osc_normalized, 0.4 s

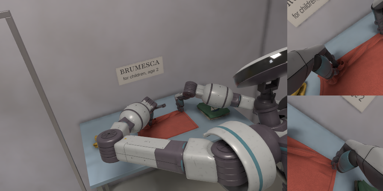R 865 -93 33, 0 -1 -100, 99 -11 0, 0, tips 21 51 154, 31 62 155, 6 63 154. L 857 168 34, 0 1 -100, -100 10 1, 0, tips 22 -49 153, 34 -65 155, 6 -60 153. Base. Camera -309 608 1030, 80 -29 -53, -42 -90 -13

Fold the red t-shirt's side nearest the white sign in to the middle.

[0.017, -0.002, 0.017, 0.000, 0.000, 0.000, 1.00, 0.000, 0.000, 0.000, 0.000, 0.000, 0.000, 0.000, 0.000, 0.000, 0.049, -0.009, 0.102, 0.000, 0.000, 0.000, 1.00, 0.000, 0.000, 0.000, 0.000, 0.000, 0.000, 0.000, 0.000, 0.000, 0.000, 0.000, 0.000]
